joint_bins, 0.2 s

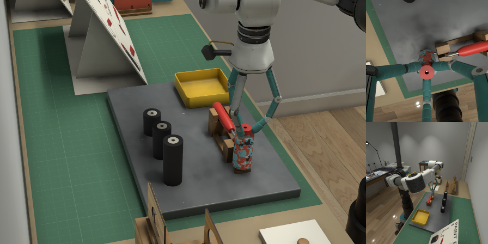R joints 111 27 -91 111 -75 91 40, 403 3 132, -1 0 -100, -73 -69 1, 21, tips 0 -17 199, 14 8 199, -15 9 199. Torso joints 269. Camera 825 937 831, -25 -79 -56, -96 28 2

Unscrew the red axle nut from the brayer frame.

123 128 133 129 124 131 45 10 128 128 128 128 128 128 128 128 128 129
